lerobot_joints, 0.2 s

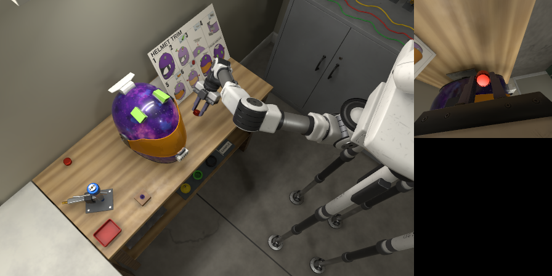R joints -35 107 118 97 -80 -87 -140, 787 67 875, 11 57 -81, -98 18 0, 30. Torso joints 651. Base. Camera 438 711 2083, 18 -41 -89, -86 -51 5
{"j1.pos": -35.2, "j2.pos": 107.0, "j3.pos": 118.0, "j4.pos": 96.6, "j5.pos": -80.4, "j6.pos": -87.3, "j7.pos": -139.9, "grip.pos": 27, "t1.pos": 651.1, "forward.pos": 0.0, "left.pos": 0.0, "turn_left.pos": 0.0}

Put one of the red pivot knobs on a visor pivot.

{"j1.pos": -28.5, "j2.pos": 106.9, "j3.pos": 121.6, "j4.pos": 91.5, "j5.pos": -76.8, "j6.pos": -93.4, "j7.pos": -140.7, "grip.pos": 0, "t1.pos": 652.1, "forward.pos": 0.1, "left.pos": 0.0, "turn_left.pos": 0.0}
